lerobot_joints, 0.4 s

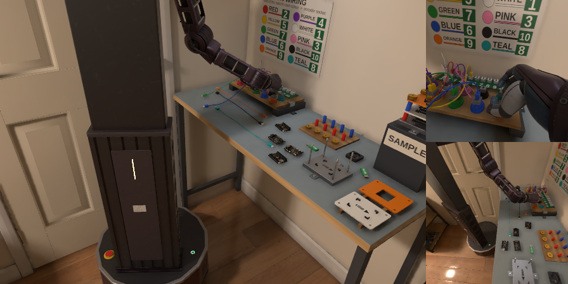R joints 17 7 115 64 53 -63 -65, 246 -530 911, 67 0 -75, 32 -90 29, 12, tips 15 22 90, 15 56 91, 5 37 62, -8 34 56, -18 33 50. Torso joints 926. Base. Camera -1058 -228 1446, 85 -4 -53, -4 -100 1
{"j1.pos": 16.8, "j2.pos": 7.4, "j3.pos": 114.7, "j4.pos": 64.3, "j5.pos": 53.2, "j6.pos": -62.7, "j7.pos": -65.1, "grip.pos": 14, "thumb_x.pos": 14.7, "thumb_y.pos": 22.3, "thumb_z.pos": 90.4, "index_x.pos": 14.7, "index_y.pos": 56.2, "index_z.pos": 91.1, "middle_x.pos": 5.0, "middle_y.pos": 36.7, "middle_z.pos": 62.1, "ring_x.pos": -8.0, "ring_y.pos": 33.8, "ring_z.pos": 55.6, "little_x.pos": -18.1, "little_y.pos": 32.6, "little_z.pos": 49.7, "t1.pos": 925.8, "forward.pos": 0.0, "left.pos": 0.0, "turn_left.pos": 0.0}

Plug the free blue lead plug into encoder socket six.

{"j1.pos": 22.4, "j2.pos": 1.6, "j3.pos": 128.9, "j4.pos": 55.6, "j5.pos": 82.6, "j6.pos": -57.8, "j7.pos": -94.7, "grip.pos": 15, "thumb_x.pos": 14.7, "thumb_y.pos": 22.1, "thumb_z.pos": 90.4, "index_x.pos": 14.7, "index_y.pos": 56.2, "index_z.pos": 91.0, "middle_x.pos": 4.7, "middle_y.pos": 36.9, "middle_z.pos": 61.9, "ring_x.pos": -8.1, "ring_y.pos": 33.5, "ring_z.pos": 55.3, "little_x.pos": -17.9, "little_y.pos": 32.6, "little_z.pos": 49.0, "t1.pos": 925.8, "forward.pos": -0.1, "left.pos": 0.0, "turn_left.pos": 0.0}
